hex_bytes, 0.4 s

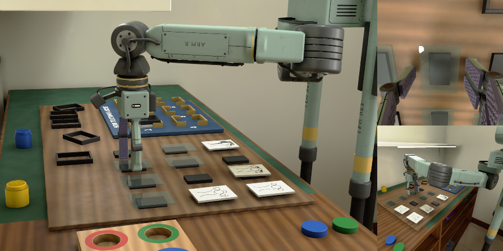R -108 373 1066, 0 100 -1, -28 1 96, 70. Base. Camera 1209, 1 27 96, 100 -2 0

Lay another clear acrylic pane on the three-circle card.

7FA8008208008008006A4800800800
